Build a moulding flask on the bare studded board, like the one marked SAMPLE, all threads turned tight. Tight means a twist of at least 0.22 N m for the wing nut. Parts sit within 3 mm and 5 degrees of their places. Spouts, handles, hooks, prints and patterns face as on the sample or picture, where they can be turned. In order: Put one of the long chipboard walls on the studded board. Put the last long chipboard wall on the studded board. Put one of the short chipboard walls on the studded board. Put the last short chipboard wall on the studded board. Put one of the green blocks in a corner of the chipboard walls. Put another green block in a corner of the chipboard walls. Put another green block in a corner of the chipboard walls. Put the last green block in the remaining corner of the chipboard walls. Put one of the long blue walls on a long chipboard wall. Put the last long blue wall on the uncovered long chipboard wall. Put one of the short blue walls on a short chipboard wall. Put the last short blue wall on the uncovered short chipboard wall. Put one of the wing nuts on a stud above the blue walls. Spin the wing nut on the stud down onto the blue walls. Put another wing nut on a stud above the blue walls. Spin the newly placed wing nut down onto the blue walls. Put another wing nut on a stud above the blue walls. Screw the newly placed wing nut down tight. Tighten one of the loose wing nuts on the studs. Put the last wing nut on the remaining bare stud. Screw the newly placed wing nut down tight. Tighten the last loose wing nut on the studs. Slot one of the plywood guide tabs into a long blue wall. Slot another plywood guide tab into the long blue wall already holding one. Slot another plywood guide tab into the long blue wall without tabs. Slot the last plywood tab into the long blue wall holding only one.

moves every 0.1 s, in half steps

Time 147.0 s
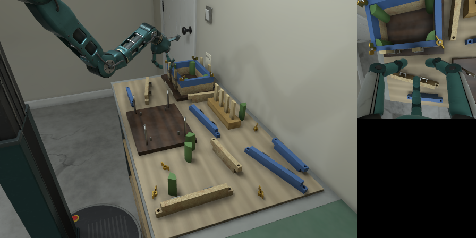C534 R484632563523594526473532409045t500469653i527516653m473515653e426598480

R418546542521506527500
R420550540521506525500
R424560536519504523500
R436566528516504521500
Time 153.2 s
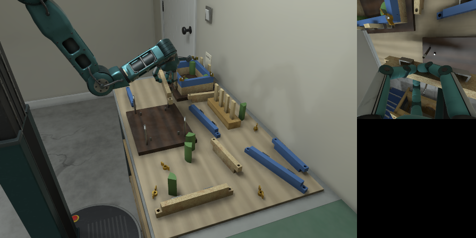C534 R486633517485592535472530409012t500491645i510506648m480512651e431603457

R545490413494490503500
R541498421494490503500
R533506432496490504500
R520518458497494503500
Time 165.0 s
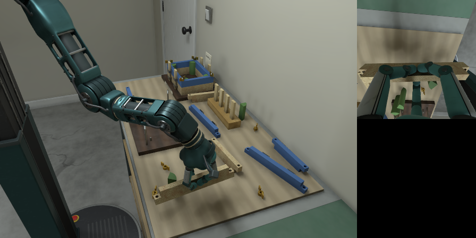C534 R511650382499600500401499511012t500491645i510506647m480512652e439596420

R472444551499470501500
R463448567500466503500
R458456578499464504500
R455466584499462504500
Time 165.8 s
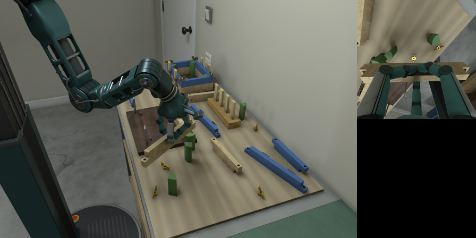C534 R492634417496600496409495459012t500491645i510506647m480512652e425605434

R451490594502466504500
R450492593502466504500
R450494593502464504500
R450496593502464504500
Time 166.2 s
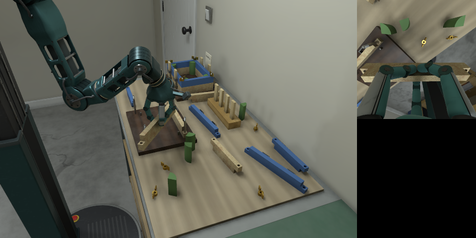C534 R482633437495600495423493436012t500491646i510506647m480512652e417608441

R450498593500466506500
R451498594502466507500
R453500592503464506500
R453502590503464506500
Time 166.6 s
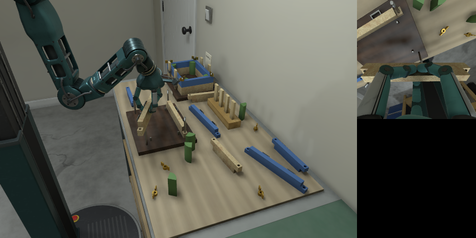C534 R471633458493600493444490418012t500491646i510506647m480512652e410609445

R454504588503464506500
R457506582503464506500
R459508577503464506500
R468508561503468506500
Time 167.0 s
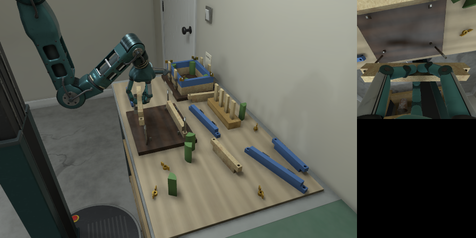C534 R463634473492599492465490407012t500491646i510506647m480512652e407610447

R476510543502472504500
R488514525502480504500
R496516510503490503500
R500510503
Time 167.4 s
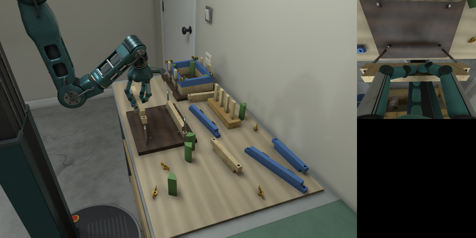C534 R460637480490599492481490402012t500491646i510506647m480512652e407610447

R499504499500500500500
hold
hold
R501500501503500500500
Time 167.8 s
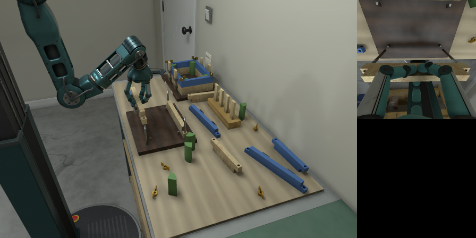C534 R459638480491599492480490402012t500491646i510506647m480512652e407610447

R501504501504500501500
R500508500504500501500
R499510499
R499512499500500497500
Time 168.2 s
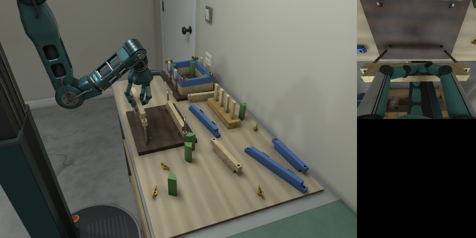C534 R459640480490599494481493402012t500491646i510506647m480512652e406610447

R497514500501500496500
R497516500
R499518499
R499520499
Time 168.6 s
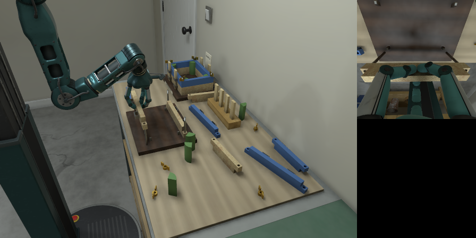C534 R459644480492600495480493402012t500491646i510506647m480512652e403610446

R500516500
R500508500
R500502500
hold
hold
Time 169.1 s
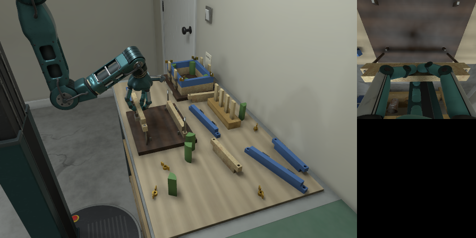C534 R459645480492600495481493402012t500491646i510506647m480512652e402610445

R500510500
R500524500499500504500
R500536500
R500546500
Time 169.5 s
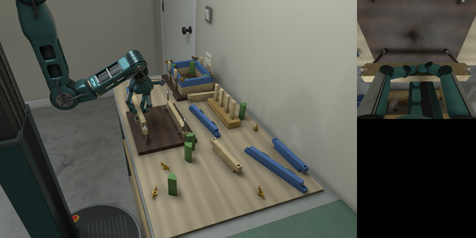C534 R459650480490599494481492402012t500491646i509505647m480512652e402610445

R499550499
R497546500
R500538500
R500532500
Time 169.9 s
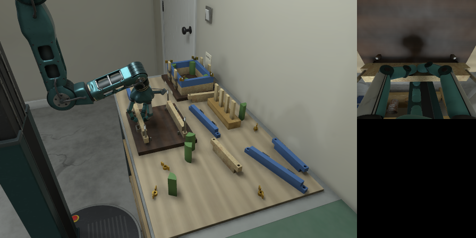C534 R459661480490599494481492402012t500492645i509505647m480512652e400610445

R499520499
R497510500i480488484
R500506500t500503497i487493490m526485484
Rt500490504i503502501m509495496
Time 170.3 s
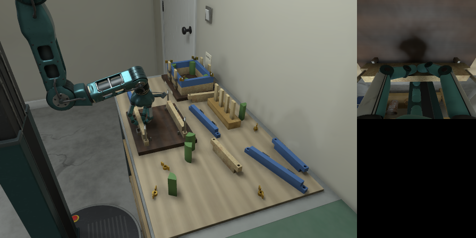C534 R459664480490599494481493402012t500492645i509505647m479512652e399610444

R499500499t500481507i515508505m497502501
Rt500479507i517510506m495503501
Rt500485504i516509505m494504501
Rt500495501i507504502m496502501
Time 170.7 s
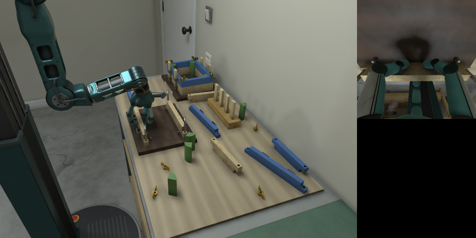C534 R459664480490599494481493402041t500470653i525514653m475514652e399610444

Rt500501500i501501500m499501500
hold
hold
Ri499499500
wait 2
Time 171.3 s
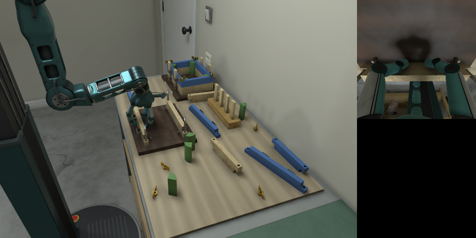C534 R459664480490599494481493402042t500471653i526515653m474515652e399610444

R500482500
R500464500t500498500i502501500m498501500
R506456497500504497500
R517456491498512496500
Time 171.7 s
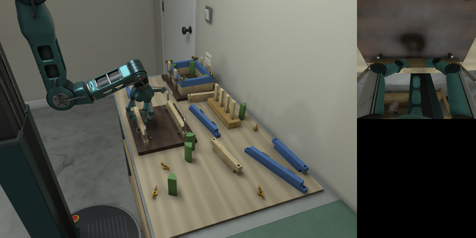C534 R460656479491599495478493403045t500469653i527516653m473516653e399610445

R540454477497520494500
R562452462497524492500
R577456454498526490500
R584460450498526490500
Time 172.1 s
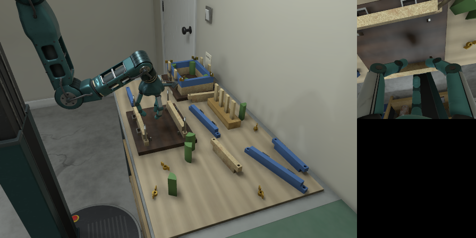C534 R474646471497600494460494408046t500469653i527516653m473516653e406610446

R587464447497526492500
R587468447497524492500
R587472447498524490500
R588476448500524489500
